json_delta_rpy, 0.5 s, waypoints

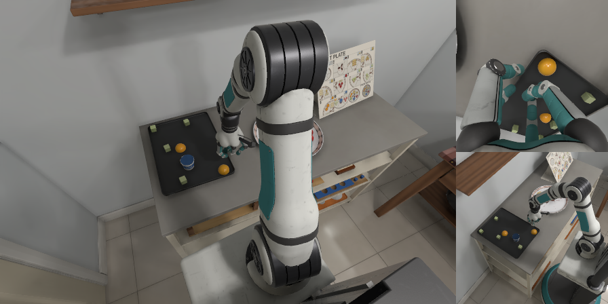R 502 -87 930, 0 -1 -100, 41 91 -1, 32, tips 0 -35 146, -14 5 127, 11 15 147, -11 15 147, -39 -13 148. Base. Camera 10 154 1639, 55 -26 -79, -43 -90 0

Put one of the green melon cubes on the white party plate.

{"arm": {"position": {"x": 2.3, "y": 151.1, "z": -0.2}, "rotation": {"roll": 0.3, "pitch": 0.3, "yaw": 19.7}, "thumb": {"thumb_x": 0.0, "thumb_y": 0.3, "thumb_z": 0.0}, "index": {"index_x": -5.7, "index_y": 2.0, "index_z": -13.0}, "middle": {"middle_x": -0.1, "middle_y": 0.0, "middle_z": 0.0}, "ring": {"ring_x": 0.2, "ring_y": 0.1, "ring_z": -0.1}, "little": {"little_x": 1.7, "little_y": 0.4, "little_z": -0.8}}, "base": {"forward": 0.0, "left": -0.1, "turn_left": 0.0}}
